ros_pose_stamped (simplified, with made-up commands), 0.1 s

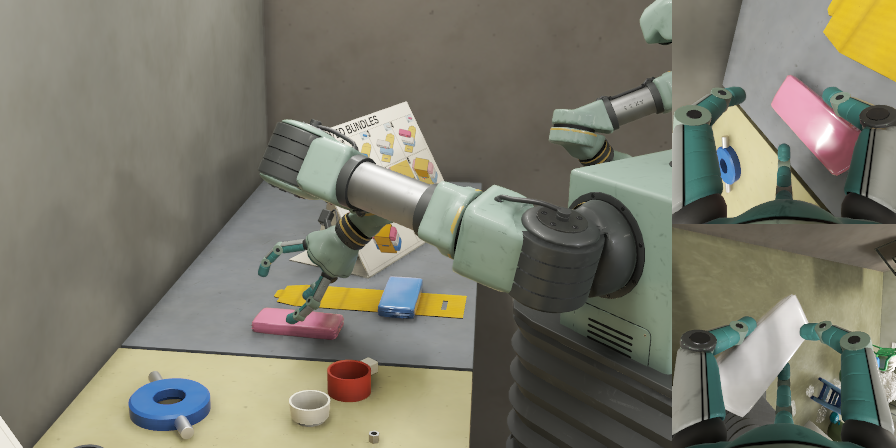R 447 -426 140, -16 -68 -72, -93 -15 35, 62, tips 0 -44 147, 25 14 144, -38 22 147. L 615 246 65, 49 48 -73, 35 -87 -34, 96, tips 0 56 147, 48 -28 147, -49 -28 147. Base. Camera -655 933 674, 81 -50 -32, -53 -85 -1
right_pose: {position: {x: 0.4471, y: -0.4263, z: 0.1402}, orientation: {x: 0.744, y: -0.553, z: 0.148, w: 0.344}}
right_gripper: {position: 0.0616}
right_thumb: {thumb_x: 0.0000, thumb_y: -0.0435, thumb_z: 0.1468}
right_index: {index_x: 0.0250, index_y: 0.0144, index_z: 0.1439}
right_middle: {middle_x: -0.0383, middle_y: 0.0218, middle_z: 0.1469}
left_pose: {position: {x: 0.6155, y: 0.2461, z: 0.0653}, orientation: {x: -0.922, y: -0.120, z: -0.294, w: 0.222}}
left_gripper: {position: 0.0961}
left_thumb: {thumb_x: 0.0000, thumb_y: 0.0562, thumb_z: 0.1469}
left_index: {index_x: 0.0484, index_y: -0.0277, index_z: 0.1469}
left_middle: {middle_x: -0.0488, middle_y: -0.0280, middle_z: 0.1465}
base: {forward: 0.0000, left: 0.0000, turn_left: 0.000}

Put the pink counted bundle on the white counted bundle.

right_pose: {position: {x: 0.4472, y: -0.4260, z: 0.1406}, orientation: {x: 0.744, y: -0.553, z: 0.148, w: 0.344}}
right_gripper: {position: 0.0464}
right_thumb: {thumb_x: 0.0000, thumb_y: -0.0332, thumb_z: 0.1453}
right_index: {index_x: 0.0256, index_y: 0.0149, index_z: 0.1444}
right_middle: {middle_x: -0.0265, middle_y: 0.0098, middle_z: 0.1439}
left_pose: {position: {x: 0.6160, y: 0.2457, z: 0.0569}, orientation: {x: -0.922, y: -0.119, z: -0.294, w: 0.222}}
left_gripper: {position: 0.0962}
left_thumb: {thumb_x: 0.0000, thumb_y: 0.0568, thumb_z: 0.1471}
left_index: {index_x: 0.0487, index_y: -0.0278, index_z: 0.1469}
left_middle: {middle_x: -0.0485, middle_y: -0.0279, middle_z: 0.1465}
